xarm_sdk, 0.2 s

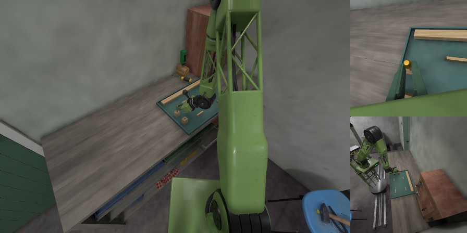R 641 225 86, 30 67 -68, 91 -41 0, 15. Base. Camera 15 199 785, 62 4 -78, 6 -100 0
arm.set_servo_cartesian([641.4, 224.9, 86.5, -179.9, -47.0, 66.0])
arm.set_gripper_position(126)
base.move(0.0, 0.0, 0.0)

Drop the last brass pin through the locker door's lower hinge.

arm.set_servo_cartesian([641.5, 224.9, 94.5, -179.8, -47.0, 66.0])
arm.set_gripper_position(0)
